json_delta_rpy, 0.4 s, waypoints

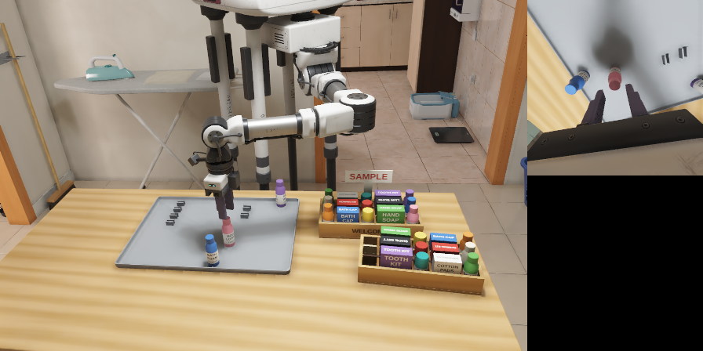R 457 -475 119, 1 0 -100, -64 77 -1, 37. Base. Camera 1364 -864 759, -76 43 -49, 53 85 -7

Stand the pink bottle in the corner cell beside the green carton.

{"arm": {"position": {"x": -3.3, "y": -2.5, "z": -1.9}, "rotation": {"roll": -0.2, "pitch": 0.1, "yaw": 0.0}}, "base": {"forward": -0.1, "left": 0.0, "turn_left": 0.0}}
